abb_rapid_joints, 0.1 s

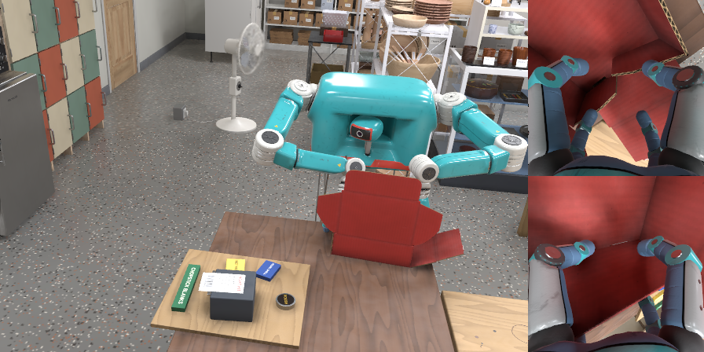R joints 72 30 -84 113 39 -97 145, 439 -99 44, 53 -18 -83, 55 -67 50, 63, tips 0 -38 123, 38 0 123, 0 38 123, -38 0 123. L joints 76 43 -74 100 -97 85 -107, 449 136 87, 1 0 -100, -100 0 -1, 73, tips 0 44 122, 45 0 123, 0 -42 123, -45 0 123. Torso joints 413. Base. Camera 1880 -166 940, -89 -11 -45, -14 99 4
T_ROB_R: MoveAbsJ [71.8,29.8,-84.5,112.8,39.3,-97.4,145.0], vmax, fine, tool0;
T_ROB_R: g_MoveTo 63.1;
T_ROB_R: Set_thumb [0.0,-38.4,122.8];
T_ROB_R: Set_index [38.2,0.0,122.7];
T_ROB_R: Set_middle [0.0,38.1,123.1];
T_ROB_R: Set_ring [-38.1,0.0,123.0];
T_ROB_L: MoveAbsJ [76.5,42.9,-74.0,100.5,-97.5,84.6,-107.4], vmax, fine, tool0;
T_ROB_L: g_MoveTo 72.6;
T_ROB_L: Set_thumb [0.0,44.1,122.2];
T_ROB_L: Set_index [45.4,0.0,122.8];
T_ROB_L: Set_middle [0.0,-41.9,122.6];
T_ROB_L: Set_ring [-45.3,0.0,122.7];
Set_torso [413.2];
Set_base [0.0,0.0,0.0];

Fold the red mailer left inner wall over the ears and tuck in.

T_ROB_R: MoveAbsJ [71.2,33.9,-77.3,114.0,48.5,-94.5,142.4], vmax, fine, tool0;
T_ROB_R: g_MoveTo 64.3;
T_ROB_R: Set_thumb [0.0,-38.3,122.7];
T_ROB_R: Set_index [38.8,0.0,122.7];
T_ROB_R: Set_middle [0.0,38.6,123.2];
T_ROB_R: Set_ring [-38.6,0.0,123.0];
T_ROB_L: MoveAbsJ [76.0,42.7,-74.4,100.2,-97.9,84.2,-107.7], vmax, fine, tool0;
T_ROB_L: g_MoveTo 77.4;
T_ROB_L: Set_thumb [0.0,44.9,123.3];
T_ROB_L: Set_index [45.1,0.0,122.9];
T_ROB_L: Set_middle [0.0,-44.6,122.7];
T_ROB_L: Set_ring [-45.0,0.0,122.7];
